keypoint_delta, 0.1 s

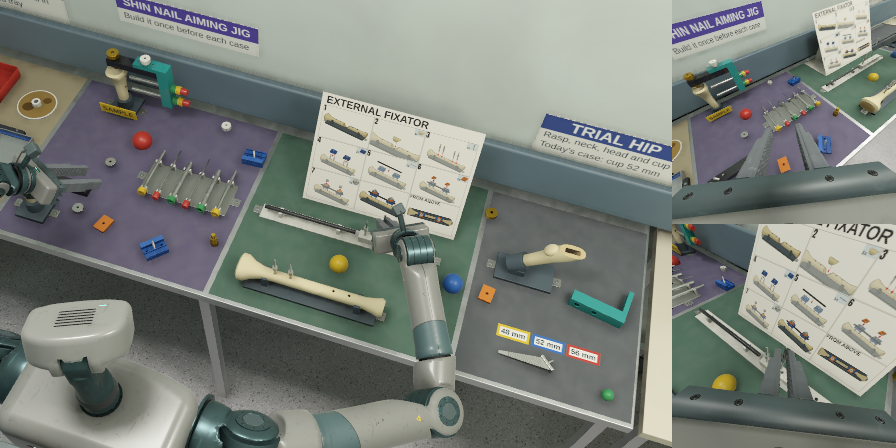R 209 1527 1025, -17 66 73, 97 0 23, 10. L -494 1401 1043, 54 65 54, 70 0 -71, 42. Base. Camera 1635, 5 83 55, 100 -6 0

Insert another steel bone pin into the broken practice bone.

R480485467501499500480499497 L500500500 B500500500
